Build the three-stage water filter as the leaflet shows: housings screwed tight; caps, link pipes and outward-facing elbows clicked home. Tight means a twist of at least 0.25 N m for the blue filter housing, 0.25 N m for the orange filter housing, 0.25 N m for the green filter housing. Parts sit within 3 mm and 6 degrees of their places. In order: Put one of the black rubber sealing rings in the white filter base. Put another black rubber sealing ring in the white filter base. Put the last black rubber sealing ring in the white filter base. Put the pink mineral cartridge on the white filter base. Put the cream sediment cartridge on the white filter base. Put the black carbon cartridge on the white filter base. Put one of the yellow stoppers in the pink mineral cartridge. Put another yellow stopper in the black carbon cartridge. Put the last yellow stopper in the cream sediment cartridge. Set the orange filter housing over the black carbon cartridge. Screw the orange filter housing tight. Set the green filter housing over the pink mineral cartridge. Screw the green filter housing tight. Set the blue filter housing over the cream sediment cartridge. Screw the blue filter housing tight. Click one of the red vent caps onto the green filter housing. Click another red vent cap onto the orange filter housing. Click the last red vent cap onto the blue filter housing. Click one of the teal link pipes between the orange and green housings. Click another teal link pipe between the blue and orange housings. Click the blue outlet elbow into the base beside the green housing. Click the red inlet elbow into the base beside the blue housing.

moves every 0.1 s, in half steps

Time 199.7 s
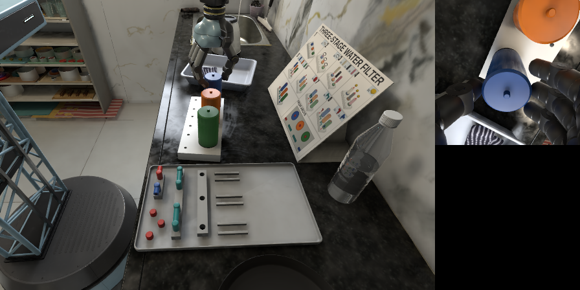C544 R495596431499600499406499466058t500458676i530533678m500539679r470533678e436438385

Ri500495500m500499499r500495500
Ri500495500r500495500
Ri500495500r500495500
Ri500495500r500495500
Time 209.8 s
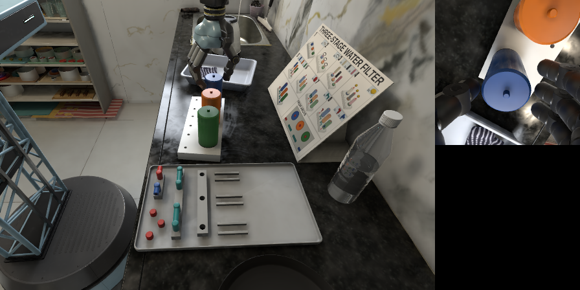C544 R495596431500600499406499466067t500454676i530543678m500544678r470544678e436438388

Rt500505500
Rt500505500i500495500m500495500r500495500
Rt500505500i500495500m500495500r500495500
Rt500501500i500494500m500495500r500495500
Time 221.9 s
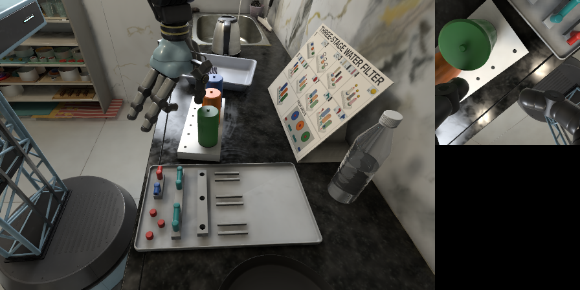C544 R474594382499600499432498427058t500441676i530624657m500522660r470624657e423441444

R485508443498472499500t500501500m500498500
R485508443500470500500t500502500
R485508443499470502500t500502500r500501500
R485510443499470502500t500499500e520498454
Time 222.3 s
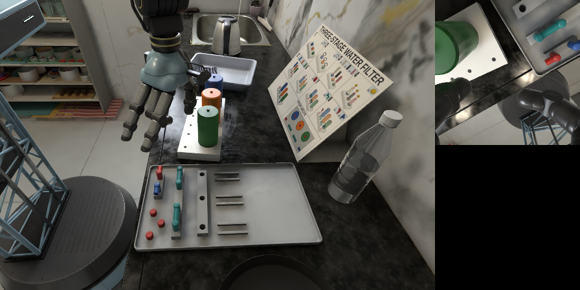C544 R471595372499600499446498416055t500443675i530624657m500521660r470624657e427439433

R483510445498472499500t500497500m500499500e518498453
R485512443500472500500t500492501i500500499m500498499e519496448
R485512443499472502500t500503502i500498502m500485493r500496503
R488512443499470502500t500519500i500495504m500475485r500493506
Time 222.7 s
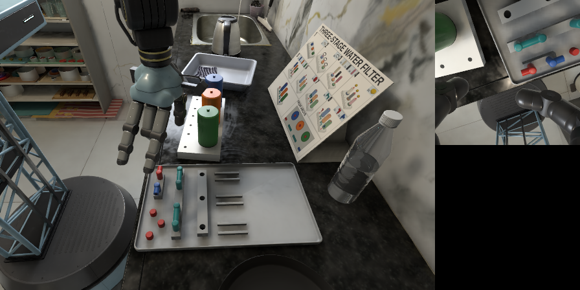C544 R468598359499600498467498406054t500439676i530622660m500517658r470624658e431438423

R486512444498472499500t500530498i500493506m500473482r500493506
R486510442498472499500t500526497i500491507m500483489r500492506
R486512442500472500500t500473500i500502498m500521513r500505496
R489512441499472502500t500467501i500509492
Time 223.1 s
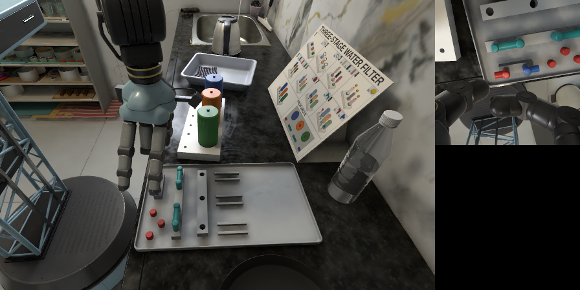C544 R466600349500600497484497401004t500466674i530615666m500493643r470616664e433437410

R489514441499474502500t500472500r500508493
R490516443498474499500t500485498e515506445
R490516443498474499500t500491499r500501499e513508441
R490518443500476500500e511508439
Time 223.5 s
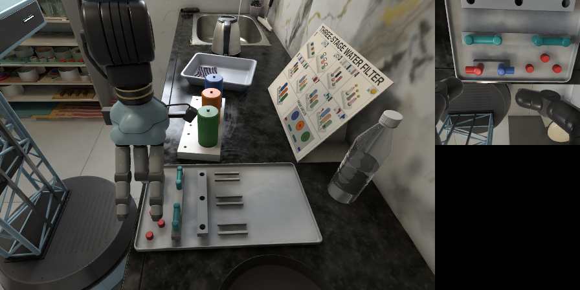C544 R463604336500600497506497400065t500431676i530624657m500519660r470621660e436439398

R493518442500476500500m500501500e511512439
R496522442500476500500t500502500e513514441
R498524443498478499500t500506500
R500528443498480499500t500510500
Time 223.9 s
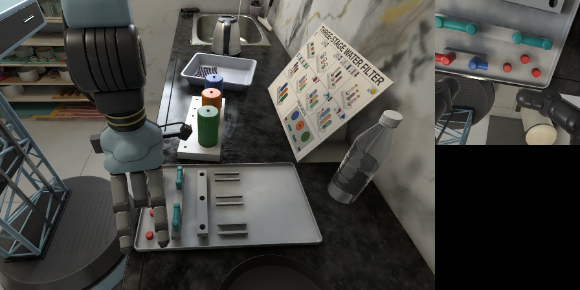C544 R462608325501600497523497403068t500429676i530625657m500520660r470623659e439442386

R499530448500480500500t500512500
R500534450500482500500t500511500
R500538459498484499500t500509500
R500536469498488499500
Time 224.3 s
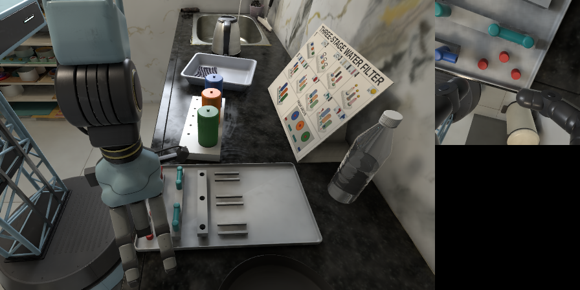C544 R462614316501600497534497406057t500440676i530625657m500520660r470623659e441447374

R500534482500490500500
R500526490500494500500t500501500
R501518496498496499500t500498500
Rt500496500
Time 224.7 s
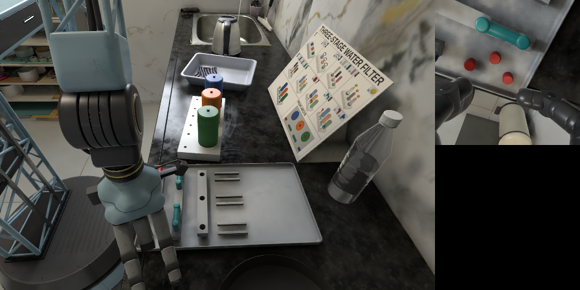C544 R463621312501600497540497408053t500444676i530625657m500520660r470623659e443451369

R499502502t500495500
R500500500t500492501i500498501m500492496r500501499
Rt500509501i500493506m500480489r500498502
Rt500525499i500493506m500472481r500494505
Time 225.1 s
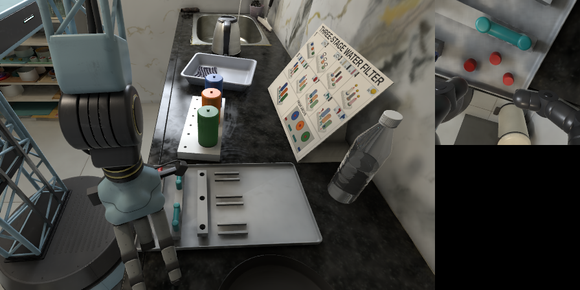C544 R463621312502600497540496409050t500439677i530622659m500512656r470622660e443451368

Rt500529498i500492506m500477485r500491507
Rt500523496i500492506m500489494r500491507
Rt500471500i500507494m500525516r500507494
Rt500467501r500513489
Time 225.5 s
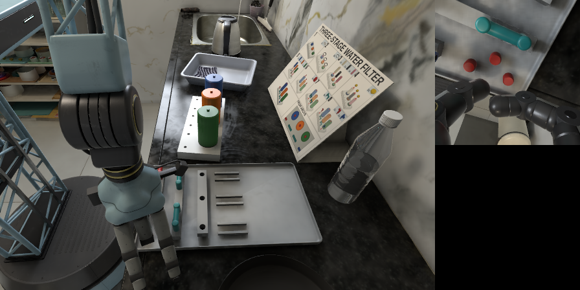C544 R463621312502600497540496409010t500463675i530615664m500496647r470612668e443451368

Rt500473501
Rt500484499
Rt500491499
Rt500492499
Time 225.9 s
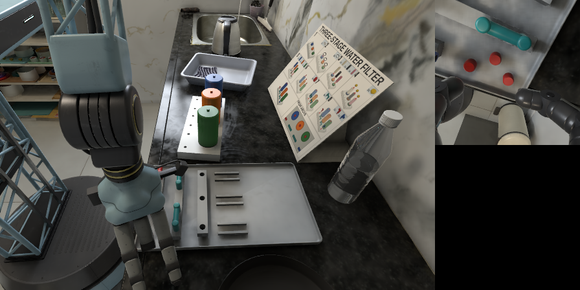C544 R463621312502600497540496409064t500432676i530624657m500519660r470620661e443451368

Rt500496499m500501500
Rt500501500
Rt500506500
Rt500509500
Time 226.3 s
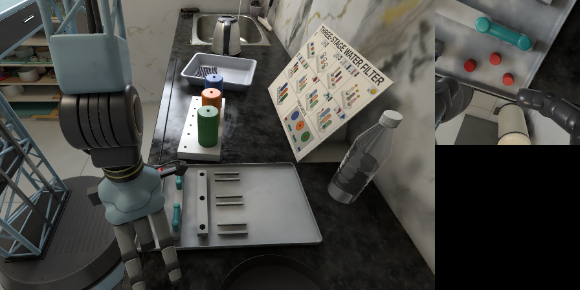C544 R463621312502600497540496409068t500429676i530624657m500520660r470620661e443451368

Rt500512500
Rt500511500
Rt500509500
Rt500506500
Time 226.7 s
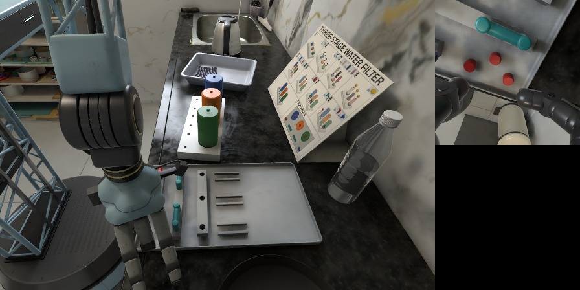C544 R463621312502600497540496409056t500441676i530624657m500520660r470620661e443451368

hold
Rt500501500
Rt500498500
Rt500496500
Rt500495500
Rt500493501i500499501m500492496r500503497
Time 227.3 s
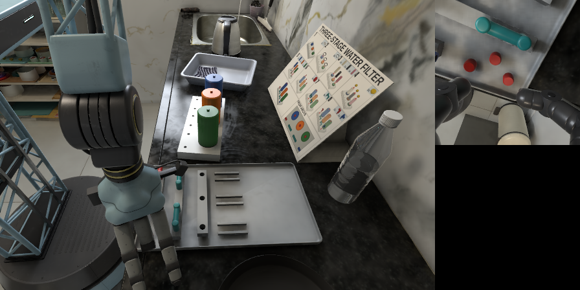C544 R463621312502600497540496409055t500442676i530624657m500520660r470620661e443451368

Rt500509501i500495504m500480489r500500499
Rt500525499i500493506m500472481r500496503
Rt500529498i500492506m500477485r500494505
Rt500523497i500492506m500489494r500495504
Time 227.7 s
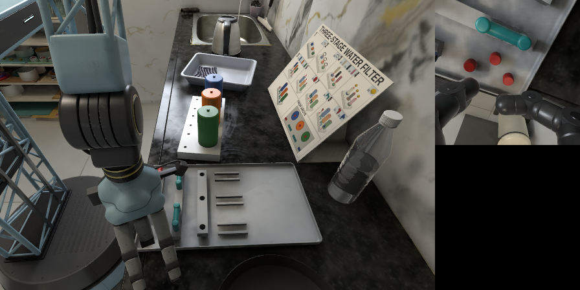C544 R463621312502600497540496409014t500458676i530618662m500495644r470613666e443451368

Rt500513497i500492506m500499504r500496503
Rt500465501i500509493m500528517r500512489
Rt500464502
Rt500472501
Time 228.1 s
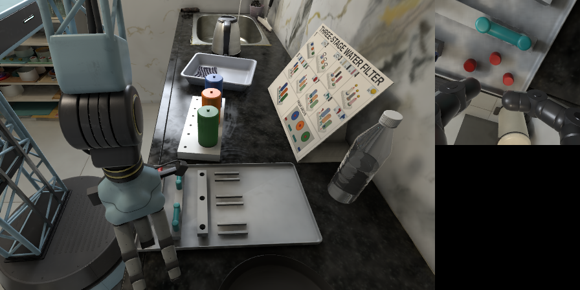C544 R463621312502600497540496409041t500446677i530621660m500510657r470617664e443451368

Rt500487498m500510503
Rt500493499
Rt500493500
hold
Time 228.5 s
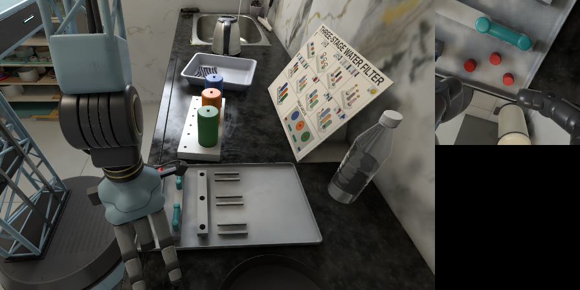C544 R463621312502600497540496409066t500431676i530624657m500520660r470619662e443451368

Rt500500499
Rt500505499
Rt500508499
Rt500509500
